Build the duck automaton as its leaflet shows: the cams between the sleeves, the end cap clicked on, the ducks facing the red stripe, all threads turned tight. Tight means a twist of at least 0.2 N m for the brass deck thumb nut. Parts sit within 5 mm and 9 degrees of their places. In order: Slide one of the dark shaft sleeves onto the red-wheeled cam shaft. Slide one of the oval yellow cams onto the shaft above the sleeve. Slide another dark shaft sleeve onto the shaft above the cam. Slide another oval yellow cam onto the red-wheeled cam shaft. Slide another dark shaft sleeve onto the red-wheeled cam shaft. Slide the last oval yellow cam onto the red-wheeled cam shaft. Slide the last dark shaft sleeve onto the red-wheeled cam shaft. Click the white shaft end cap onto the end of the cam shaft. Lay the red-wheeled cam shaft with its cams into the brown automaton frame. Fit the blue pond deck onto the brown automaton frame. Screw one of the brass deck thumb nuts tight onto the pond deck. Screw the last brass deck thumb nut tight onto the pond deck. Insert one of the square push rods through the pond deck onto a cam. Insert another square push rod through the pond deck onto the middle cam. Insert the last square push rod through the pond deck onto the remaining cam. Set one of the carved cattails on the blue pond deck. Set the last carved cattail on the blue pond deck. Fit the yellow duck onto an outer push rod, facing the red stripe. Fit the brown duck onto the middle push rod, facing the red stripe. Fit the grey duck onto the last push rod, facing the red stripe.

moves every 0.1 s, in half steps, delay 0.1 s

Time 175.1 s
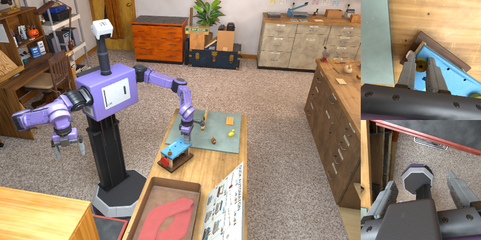C533 R374697480500600500404500474094e307675520 L506748569502600502451502413022e492696651

L497498500503642502500e493526492
L497498500503642502500
R499500502 L497498500503640502500e492524494
L497498500503638502500e490526493
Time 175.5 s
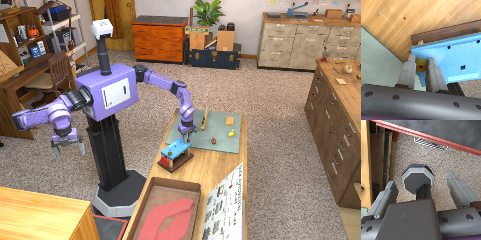C533 R374697480500600500404500474094e307675520 L506748568502600501403502477022e491700650

L497498500503624502500e489530492
L497498500503602502500
L498498499500568503500
hold
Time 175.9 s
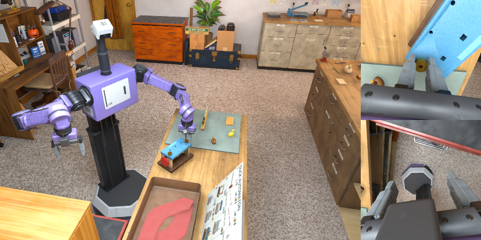C533 R374697480500600500404500474094e307675520 L506748568502600502408501539022e490704650

hold
hold
hold
L500498500500500500511
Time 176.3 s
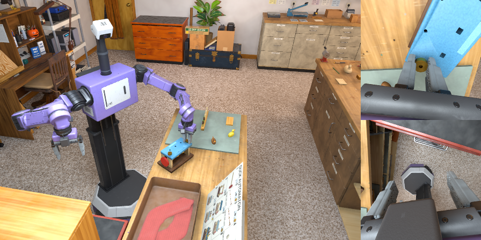C533 R374697480500600500404500474094e307675520 L506748568502600501410501544022e490704649

hold
L499500502
hold
L499502502500490500500
L500500500500470500500
